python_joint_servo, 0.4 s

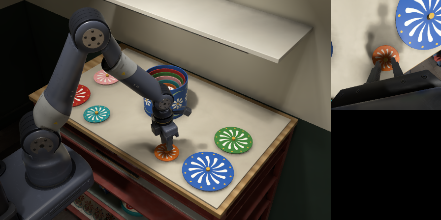R joints 32 36 103 1 35 -10, 410 -213 61, 9 -4 -100, -38 -92 0, 31. Torso joints 540. Base. Camera -368 -825 1038, 60 48 -64, 62 -78 0
arm.servo_j([0.555, 0.632, 1.796, 0.024, 0.616, -0.180])
arm.gripper.move(0.031)
torso.move(0.540)
base.move(0.000, 0.000, 0.000)

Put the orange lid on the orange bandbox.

arm.servo_j([0.557, 0.699, 1.811, 0.039, 0.524, -0.195])
arm.gripper.move(0.024)
